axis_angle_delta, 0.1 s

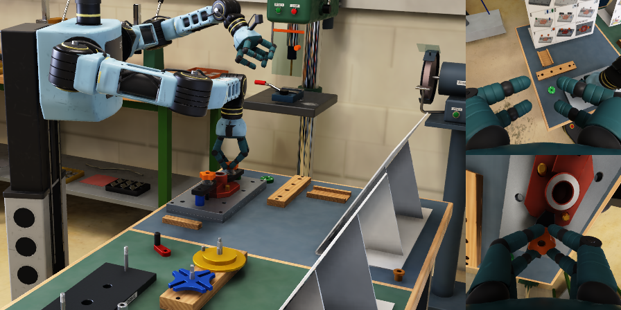R 425 57 83, 0 -1 -100, -100 2 0, 3, tips 21 -6 126, 19 13 130, -19 12 129, -19 -13 129. L 509 237 332, 56 -49 -67, -65 -76 0, 29, tips 19 23 109, 19 -23 109, -19 -23 109, -19 22 109. Base. Camera 510 -1755 655, -4 96 -29, 100 5 3

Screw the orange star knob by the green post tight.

right position: 0.2 0.1 0.0; rotation: 0.01 0.00 -1.00 37.0; gripper: 0.0; thumb: -0.2 -0.5 0.2; index: 0.0 -0.9 -0.4; middle: 0.0 -0.6 -0.3; ring: 0.0 0.9 -0.4
left position: 0.0 0.1 0.0; gripper: 2.9; thumb: 0.0 -0.1 0.0; index: 0.0 0.0 0.0; middle: 0.0 0.0 0.0; ring: 0.0 0.0 0.0
base: 0.0 0.0 0.0
